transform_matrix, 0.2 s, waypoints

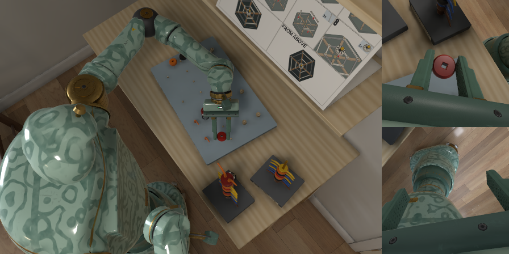R 282 -159 293, 0 0 -100, 0 -100 0, 110. L 424 161 142, -10 -71 -69, -99 15 -1, 31. Base. Camera 399 -243 1187, -6 40 -92, 99 -10 -11
right matrix: 1.000 0.001 -0.002 0.282 0.001 -1.000 -0.002 -0.159 -0.002 0.002 -1.000 0.293; gripper: 0.110
left matrix: -0.107 -0.989 -0.102 0.424 -0.683 0.148 -0.715 0.161 0.722 -0.006 -0.692 0.142; gripper: 0.031
base: 0.000 0.000 0.000

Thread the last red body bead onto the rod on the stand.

right matrix: 1.000 0.000 -0.001 0.282 0.000 -1.000 -0.001 -0.159 -0.001 0.001 -1.000 0.293
left matrix: 0.062 -0.995 0.072 0.454 -0.673 -0.095 -0.733 0.124 0.737 -0.003 -0.676 0.187; gripper: 0.021
